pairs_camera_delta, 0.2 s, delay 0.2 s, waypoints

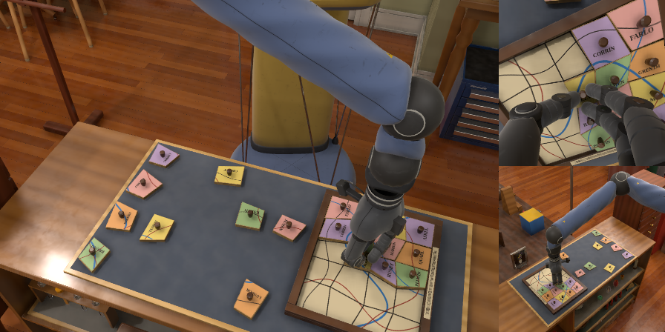R 222 170 922, 0 67 74, 73 -51 46, 3, tips 0 -14 176, 15 14 178, -15 10 177. Base. Camera 1646, 0 -68 -74

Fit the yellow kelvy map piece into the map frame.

position x=+0 y=+0 z=+0 grip=+12 thumb thumb_x=+0 thumb_y=-7 thumb_z=+0 index index_x=+0 index_y=+5 index_z=+0 middle middle_x=+0 middle_y=+7 middle_z=+0 | base forward=+0 left=+0 turn_left=+0.0
